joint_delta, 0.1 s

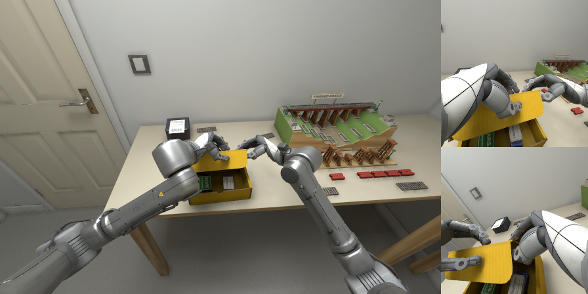R joints 19 23 -17 117 45 -54 58, 640 -84 1009, 7 87 -48, 100 -4 8, 9, tips 16 34 134, 24 56 133, 8 63 135, -10 70 130. L joints 35 26 -46 125 11 -72 90, 598 -31 1044, 17 -66 -73, -98 -9 -15, 23, tips 16 -34 132, 24 -71 135, 7 -74 135, -11 -79 131. Torso joints 773. Base. Camera 138 -3 1480, 75 -2 -66, -2 -100 0

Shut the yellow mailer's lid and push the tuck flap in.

R494511497492528542447503t500499499i500505501m499505500r500504500 L498497498495496501501505t499505501i500498500m500500500r500500500 B500500500
